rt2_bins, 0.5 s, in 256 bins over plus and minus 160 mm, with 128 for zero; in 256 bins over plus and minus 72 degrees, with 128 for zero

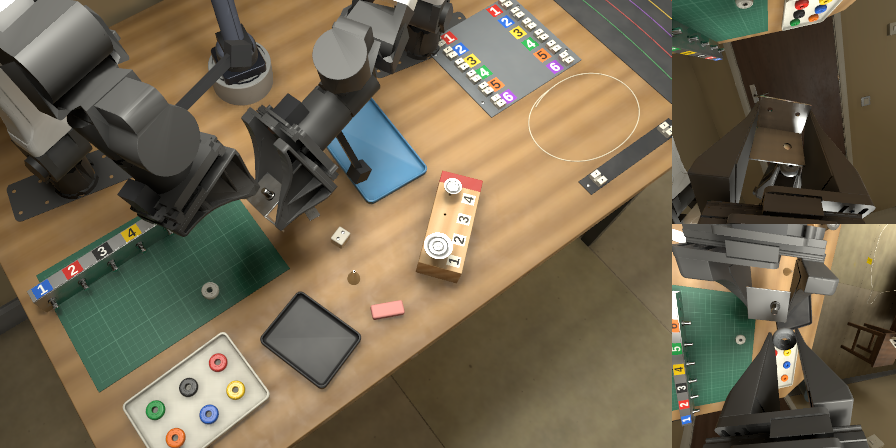R 310 -93 232, 31 33 -89, 76 47 44, 23. L 316 -68 151, 32 -90 -30, 90 19 40, 49. Camera 655 -146 839, -38 18 -91, 44 90 0

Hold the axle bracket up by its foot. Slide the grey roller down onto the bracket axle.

0 126 138 127 128 130 124 210 130 127 136 125 122 126 123
